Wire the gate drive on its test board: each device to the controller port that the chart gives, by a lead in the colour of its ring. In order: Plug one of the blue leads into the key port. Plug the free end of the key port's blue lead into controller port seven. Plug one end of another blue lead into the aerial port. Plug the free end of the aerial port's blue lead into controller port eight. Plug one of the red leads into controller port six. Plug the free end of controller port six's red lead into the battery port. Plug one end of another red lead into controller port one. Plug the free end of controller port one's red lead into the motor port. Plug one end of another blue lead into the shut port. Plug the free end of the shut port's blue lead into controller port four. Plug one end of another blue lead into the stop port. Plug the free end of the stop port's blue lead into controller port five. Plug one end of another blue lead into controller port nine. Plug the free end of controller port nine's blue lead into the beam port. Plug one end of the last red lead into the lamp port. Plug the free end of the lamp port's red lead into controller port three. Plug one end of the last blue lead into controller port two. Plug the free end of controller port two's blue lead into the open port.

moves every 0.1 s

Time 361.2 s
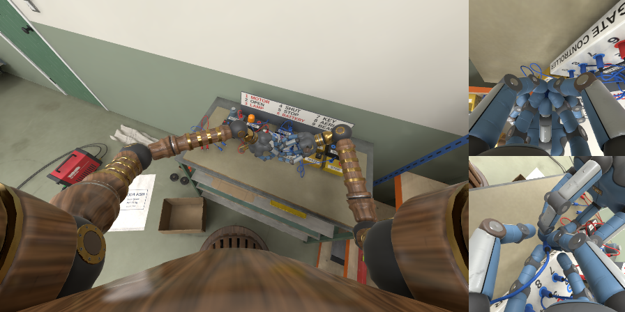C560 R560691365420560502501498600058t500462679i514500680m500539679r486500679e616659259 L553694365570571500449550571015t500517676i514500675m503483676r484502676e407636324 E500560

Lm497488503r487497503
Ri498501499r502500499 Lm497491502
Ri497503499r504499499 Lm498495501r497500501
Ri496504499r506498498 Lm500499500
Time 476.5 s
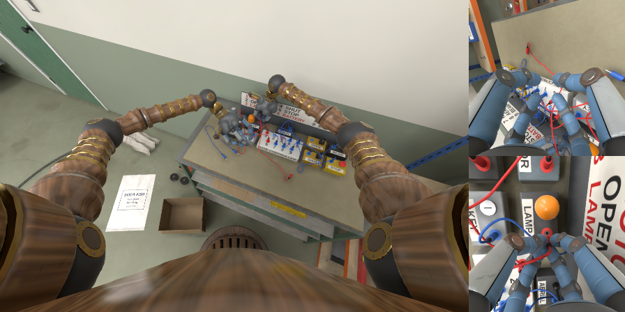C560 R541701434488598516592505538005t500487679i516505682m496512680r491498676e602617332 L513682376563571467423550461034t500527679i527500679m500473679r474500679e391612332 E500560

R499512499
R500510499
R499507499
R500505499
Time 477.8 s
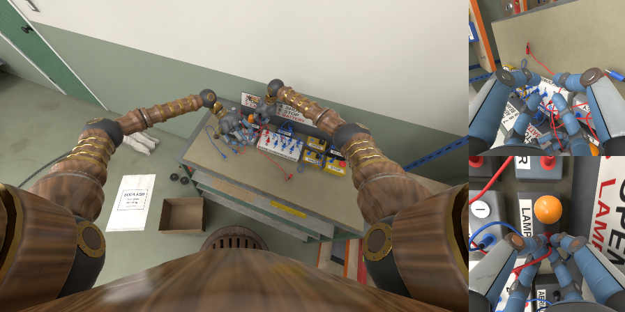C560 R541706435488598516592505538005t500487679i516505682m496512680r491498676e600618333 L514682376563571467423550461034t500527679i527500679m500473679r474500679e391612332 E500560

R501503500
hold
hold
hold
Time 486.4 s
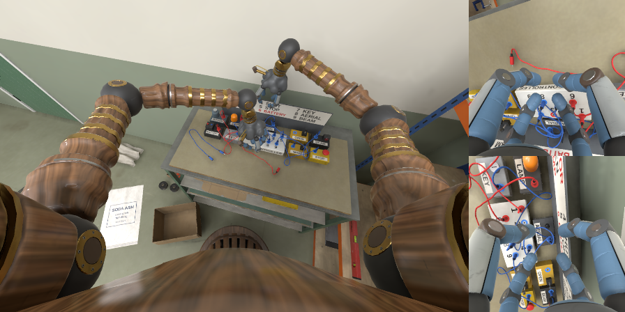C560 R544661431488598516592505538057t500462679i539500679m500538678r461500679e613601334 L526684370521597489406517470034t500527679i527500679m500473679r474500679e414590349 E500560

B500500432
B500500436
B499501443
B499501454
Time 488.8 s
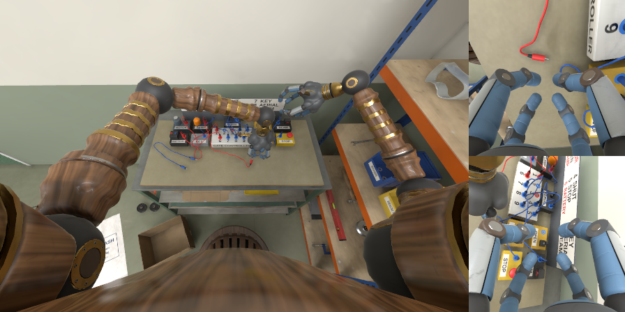C560 R561647403437570534547500588057t500462679i539500679m500538678r461500679e641627285 L533704371501600499445502584034t500527679i527500679m500473679r474500679e438590352 E500560

L502508499502512502500
L500503498501505500500
hold
hold
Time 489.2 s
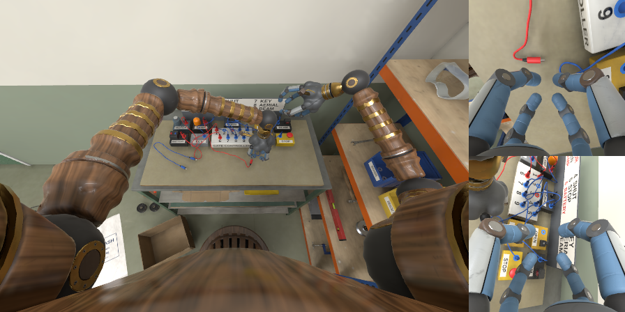C560 R561647403437570533547500588057t500462679i539500679m500538678r461500679e641627285 L533706371500600500455500589034t500527679i527500679m500473679r474500679e440591352 E500560

hold
hold
hold
R500499499
R500499499
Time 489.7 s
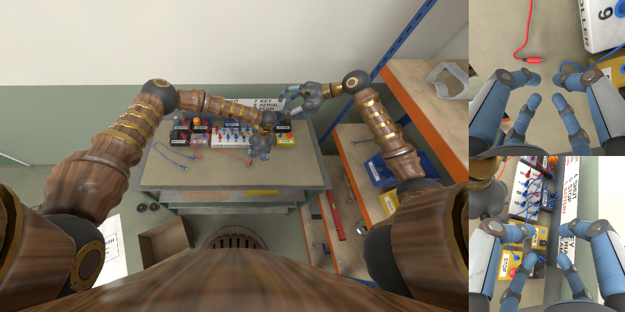C560 R561647403437570533547500588057t500462679i539500679m500538678r461500679e641627285 L534706371500600500455500589034t500527679i527500679m500473679r474500679e440591352 E500560

hold
R499499499
hold
R499500498
R500502491 L496502500
R501505481 L493506500
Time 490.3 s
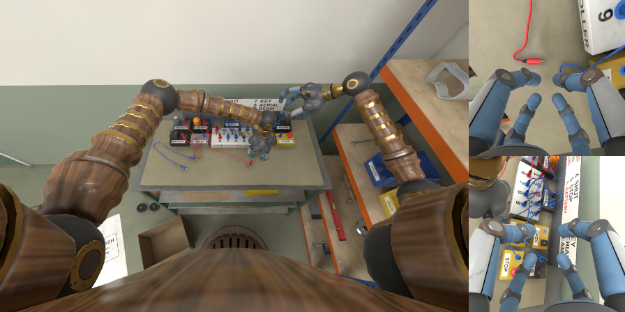C560 R562648400437570533547500588057t500462679i539500679m500538678r461500679e641628284 L533707371500600500455500589034t500527679i527500679m500473679r474500679e440591352 E500560

R504511463 L487515501500501500500
R506517447e500522453 L482522503500502500500e496512497
R507519440e498523445 L485526502500502500500e499514496
R507519442e494521445 L491526501e503516495
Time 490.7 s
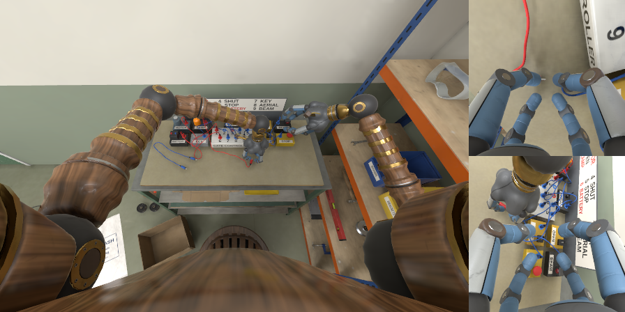C560 R565655379437570535548499588057t500462679i539500679m500538678r461500679e641637264 L527717372500600500457500590034t500527679i527500679m500473679r474500679e438596351 E500560

R505516454 L495520500
R503510470 L498510501
R501506485 L499504500
L499501499
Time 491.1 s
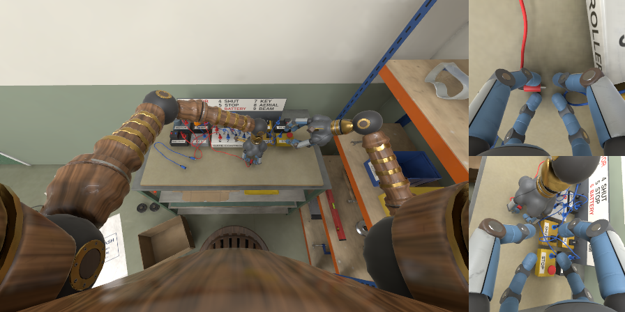C560 R567659369437570534547499588057t500461679i539500679m500538678r461500679e638643249 L527722373500600500457500590034t500527679i527500679m500473679r474500679e439600350 E500560

hold
hold
Lt500499500i499500500m500502500r501500500
Lt500493500i493500500m500507500r507500500
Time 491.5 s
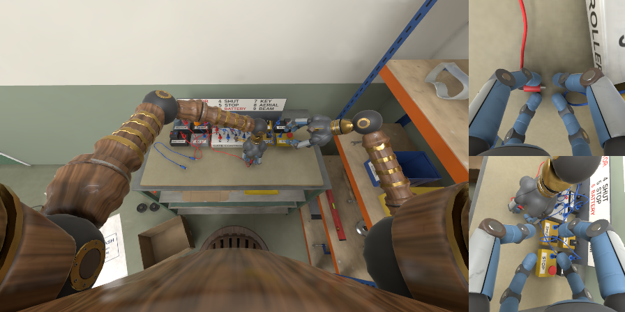C560 R567660368437570533547500588057t500462679i539500679m500538678r461500679e638643249 L527722373500600500457500590032t500526679i526500679m500474679r474500679e438600350 E500560

Lt500491500i492500500m500508500r508500500
Lt500497498i494500497m500506497r506500497
L499500499t500494496i489500494m500511494r511500494
Lt500492495i486500492m501514492r513500492
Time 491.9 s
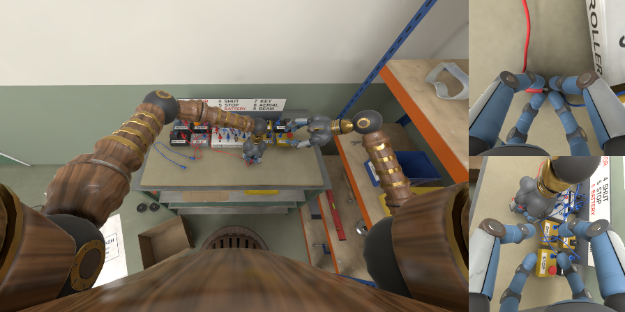C560 R567660368437570533547500588057t500461679i539500679m500538678r461500679e638642249 L526722373500600500457500590016t500518676i518502676m498482676r485500675e438600350 E500560

Lt500493497r510500495
Li490497495m503510495
Lr503500499
hold
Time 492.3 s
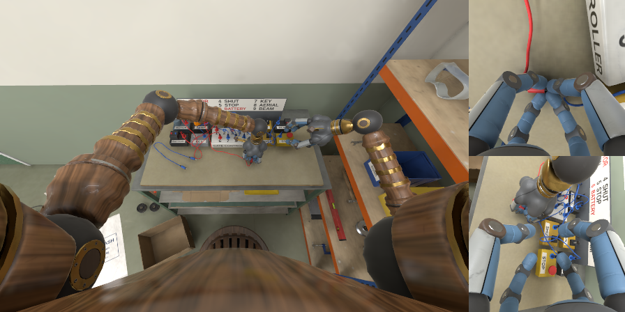C560 R567660368437570533547500588057t500462679i539500679m500538678r461500679e638642249 L527722373500600500457500590008t500513674i516504676m497485675r490500673e438600350 E500560

hold
hold
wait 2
L499495499
L498488499500499499500
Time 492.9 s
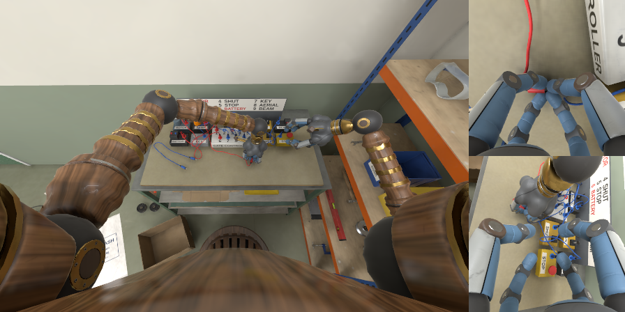C560 R566660368437570533547500588057t500461679i539500679m500538678r461500679e638642249 L527721373500600500457500590008t500513674i516504676m497485675r490500673e438599350 E500560

L497471499497490495500
L494456500493480491500e464487502
L487453502489470487500e450492498
R497499498 L479459503485464485500e440504490
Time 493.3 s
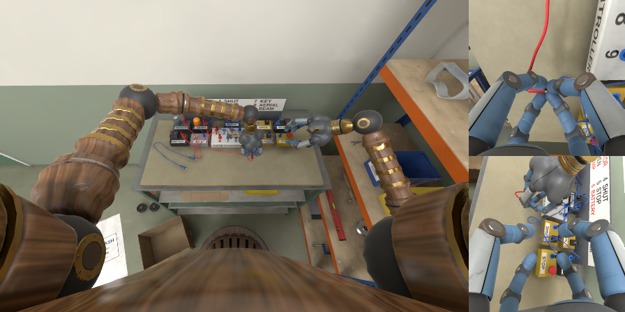C560 R566659368437570533547500588057t500462679i539500679m500538678r461500679e638642249 L523703373516598491430518569008t500513674i516504676m497485675r490500673e423594351 E500560

R491501499 L471469504481462485500e437516481
R483504499 L466477505478462486500e441523475
R468509499 L462487505474463488500e448528471
R455514499 L459494506472465489500e456532468
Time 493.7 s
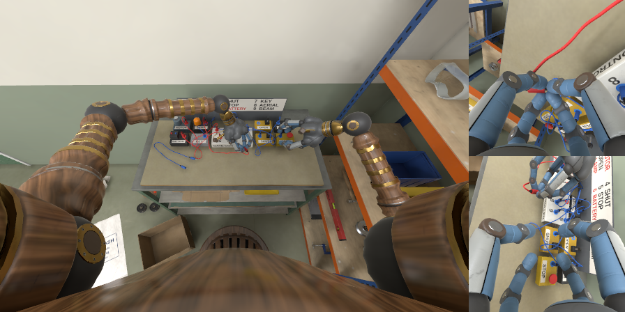C560 R557663368437570533547500588057t500462679i539500679m500538678r461500679e636645251 L510695375543587476412547512008t500513674i516504676m497485675r490500673e397602341 E500560

R446516499 L457498506472468491500e464531468
R443516498 L456500506473472492500e472527471
R442517498 L465501505479481494500e483519479
R443517498 L476500502488490497500
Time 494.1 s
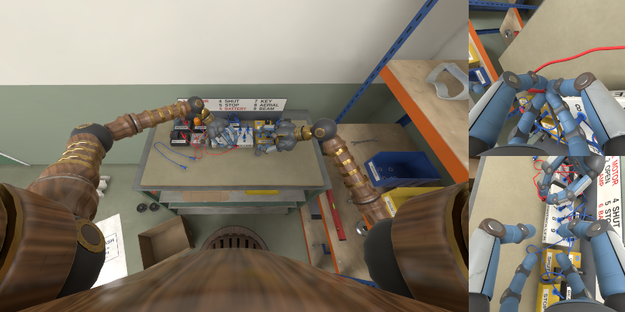C560 R536670368437571533547500588057t500462679i539500679m500538678r461500679e627652257 L496694378561573468421551466008t500513674i516504676m497485675r490500673e384613328 E500560

R445516498 L489500500494496499500
R451515498
R464511498
R478506498500500500500
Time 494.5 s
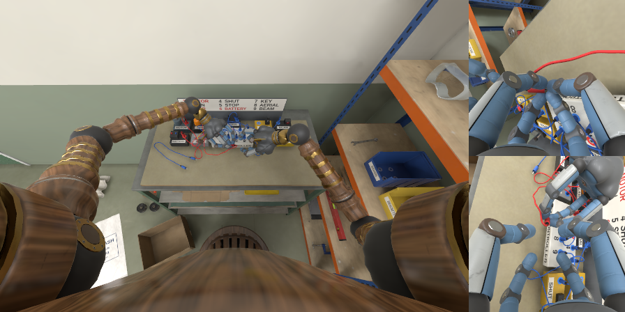C560 R514676368437571533547500588057t500461679i539500679m500538678r461500679e616659263 L493694378563570467423550461008t500513674i516504676m497485675r490500673e383614326 E500560

R491502499
R498500499
hold
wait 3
R501499499
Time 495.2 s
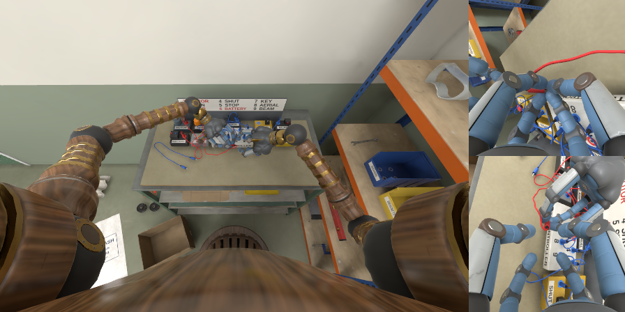C560 R512677368437571533547500588057t500461679i539500679m500538678r461500679e614660264 L493694378563570467423550461008t500513674i516504676m497485675r490500673e383614326 E500560

hold
hold
hold
R496503500
R491508502500500499500e496501509
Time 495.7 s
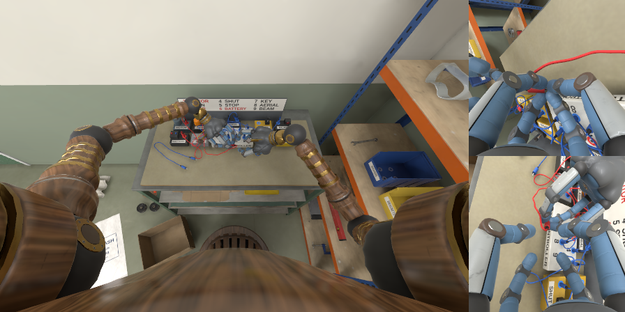C560 R511678369437571533547500588057t500461679i539500679m500538678r461500679e614660264 L493694378563570467423550461008t500513674i516504676m497485675r490500673e382614327 E500560

R483515506500501497500
R476521510500502496500
R475524510500501497500 L499499499
R479522509500501498500
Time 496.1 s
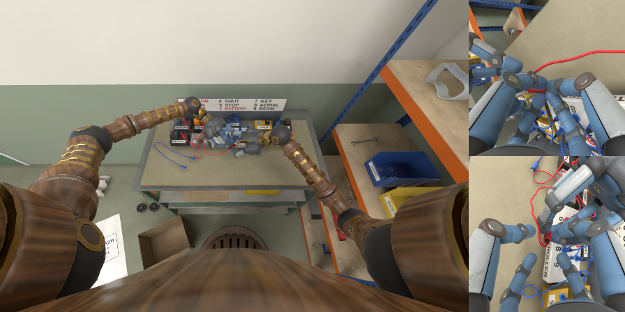C560 R502687373441574533548499588057t500461679i539500679m500538678r461500679e608662270 L493694378563570467423550461008t500513674i516504676m497485675r490500673e383614326 E500560

R487515506
R494508502
R498502499
hold
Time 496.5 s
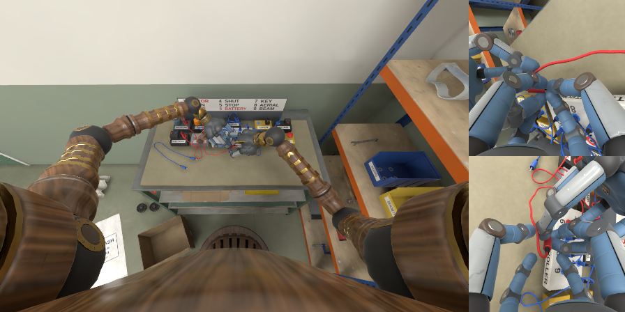C560 R499690374442574534549498587057t500462679i539500679m500538678r461500679e604663271 L493694378563570467423550461008t500513674i516504676m497485675r490500673e382614326 E500560

hold
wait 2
Ri489500501r511500500
Rr511500501
Ri489500501r511500501
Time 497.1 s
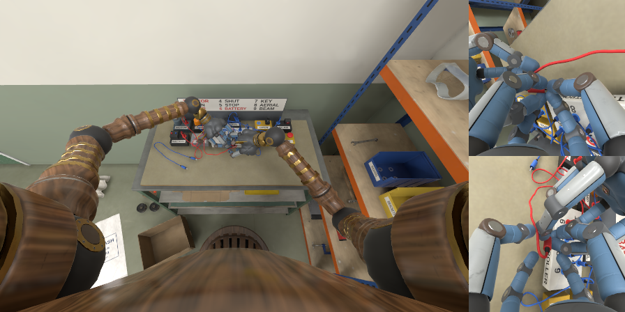C560 R499690374442574534549498587057t500462679i532500680m500538678r468500680e604663271 L493694378563570467423550461008t500513674i516504676m497485675r490500673e382614326 E500560

Ri489500500r511500500
Ri489500500r511500500
Ri489500499r511500499
Ri489500498r511500498
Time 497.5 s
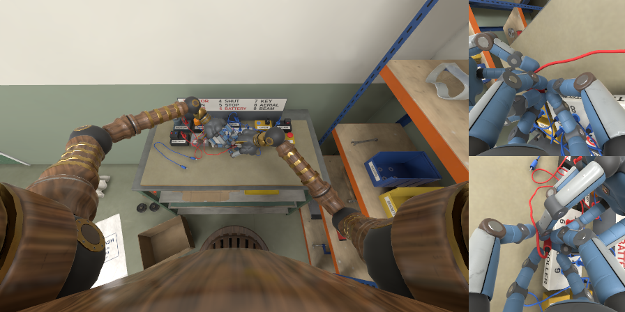C560 R499690374442574534549498587057t500462679i520500680m500538678r480500680e604663271 L493694378563570467423550461008t500513674i516504676m497485675r490500673e382614326 E500560

Ri492500499
Rr505500499
Ri492501498r505500499
Ri490501496r507499498 Lr504500498
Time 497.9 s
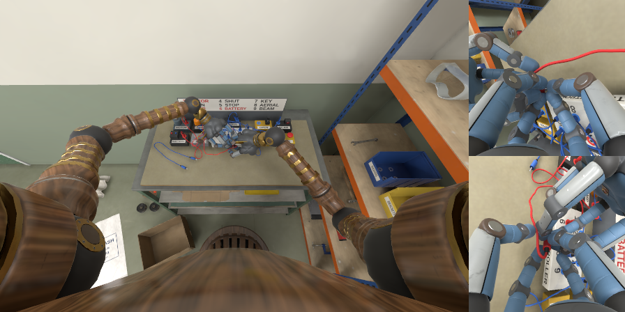C560 R499690374442574534549498587057t500461679i515500681m500538678r485500680e604663271 L493694378563570467423550461008t500513674i516504676m497485675r490501673e382614326 E500560

Ri487501494r510499496
Ri486501492r512499495
Ri485501491r514499493 Lt500502501i495496497m503503498r499499500
Ri487501491r516499490 Lt500509503i504496501m503495501r490499504
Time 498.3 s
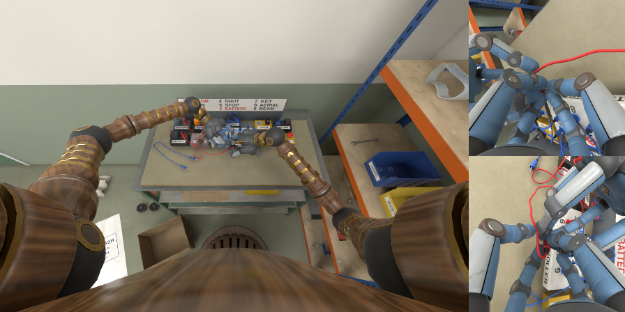C560 R499690374442574534549498587057t500461679i514500680m500538678r485500681e604663271 L493694378563570467423550461008t500513674i516504676m497485675r490501673e382614326 E500560

Lt500513505i510496503m503489504r484499506
Li511496503m504488503r485499505
Lt500506502i511497503m503489503r491500503
Li509497502m501495501
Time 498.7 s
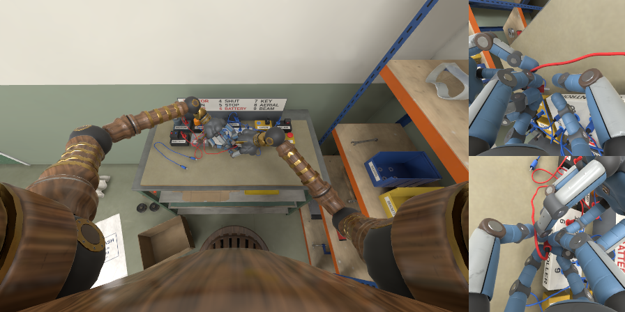C560 R499690374442574534549498587058t500461679i515501680m499539678r487500679e604663271 L493694378563570467423550461032t500526679i525500678m500475678r474500679e382614326 E500560

Li507498502
Li505499502m500498501
L500500499
L498500500m499498501
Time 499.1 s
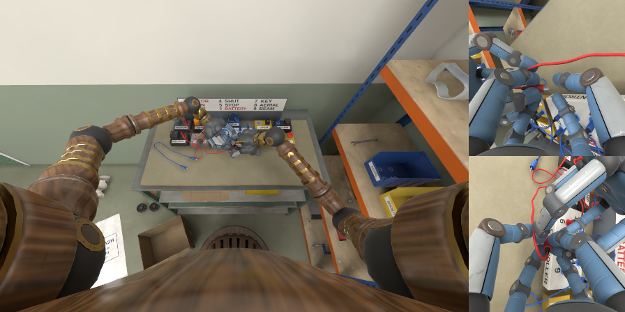C560 R499690374442574534549498587059t500461679i515501680m499539679r487500679e604663271 L493694378563570466423550461034t500527679i529499679m501473679r474500679e382614326 E500560

L493497503i502500501m499498501
L488494507i501501501
L488489513i498501500m499500500
L491484518i497501499m500501500e506488510
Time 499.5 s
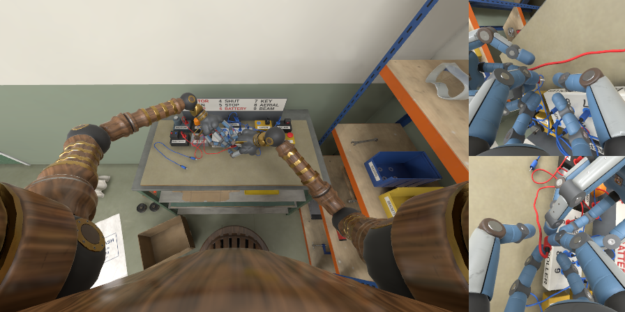C560 R499690374442574534549498587058t500461679i515501680m500539679r487500679e604663271 L488691383563570467423550461035t500527679i530500680m500472679r474500679e382613327 E500560

L495482521i497501499
L496483520
L498490511i498500499
hold
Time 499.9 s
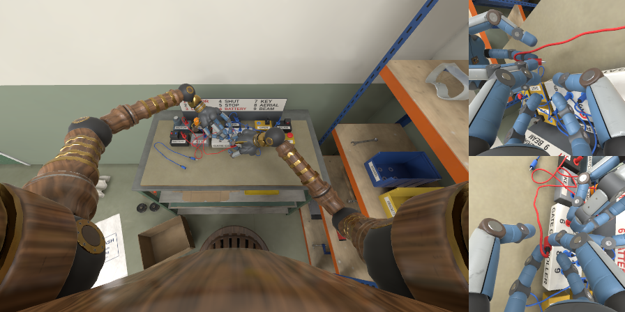C560 R499691374442574534549498587058t500461679i516501680m500539679r487500679e604663271 L487686389563570466423550461034t500527679i528500679m500473679r474500679e384609330 E500560

L500499498
hold
Rt500514500i495499499m500489501r500501500
Rt500514503i492498498r501501500
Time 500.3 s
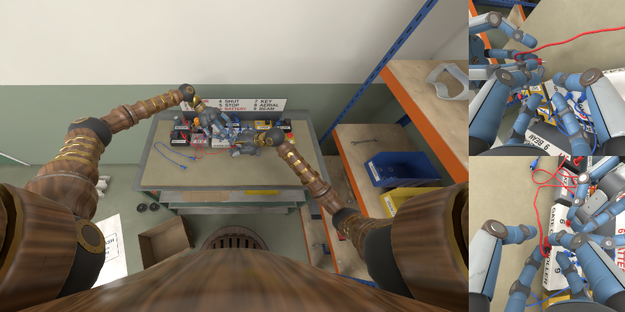C560 R499691374442574534549498587047t500468679i516501681m500534680r486500680e604663271 L487686389563570467423550461034t500527679i527500679m500473679r474500679e384609330 E500560

Rt500514503i489497496m500489501
Rt500516499i487497494m500489500r505501498
Ri486499492m500489500r508501496
Ri488501492m500489499r512500493
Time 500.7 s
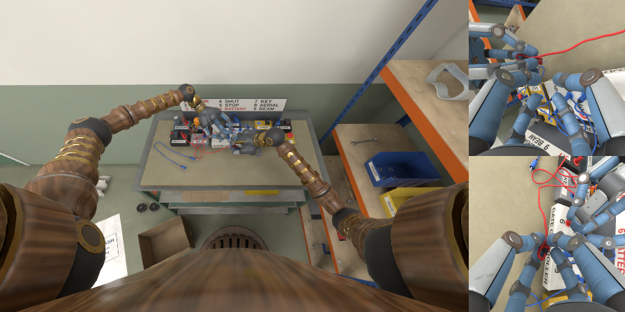C560 R499691374442574534549498587018t500484681i512500680m500521680r483501681e604663271 L487686389563570467423550461034t500527679i527500679m500473679r474500679e384609330 E500560

Ri491501493m500489498r516499490
hold
hold
Rt500504498i498499499m500495498r504500499
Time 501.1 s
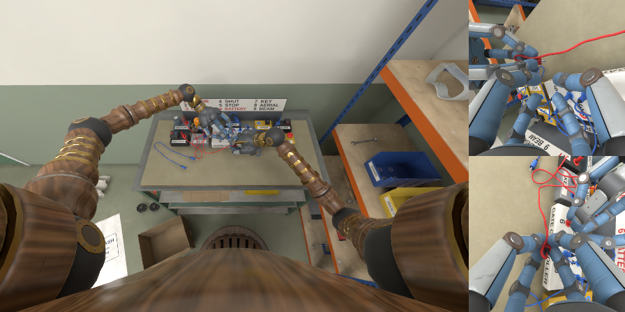C560 R499691374442574534549498587011t500485680i514500679m500515680r486500679e604663271 L487686389563570467423550461034t500527679i527500679m500473679r474500679e384609330 E500560

Rt500507497i496499499m500492498r505500499
Rt500509496i494499499m500489497r507500499
Rt500511495i491499498m499487495r510500497
Rt500513493i489499496m499485492r512500495
